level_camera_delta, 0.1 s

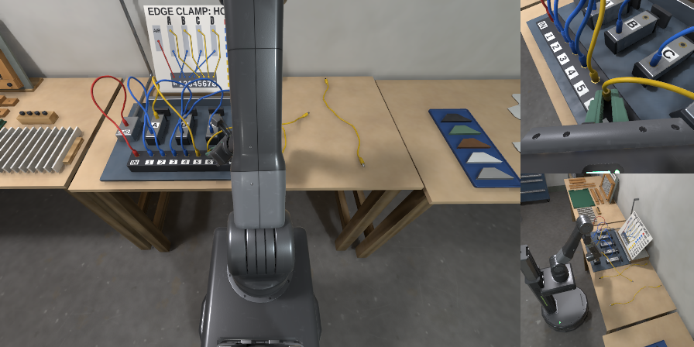R -164 623 522, -63 68 37, 49 -1 87, 12. Base. Head 0 55. Camera 1514, 0 82 57, 100 0 0

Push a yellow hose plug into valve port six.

R500509499499500499488 B500500500
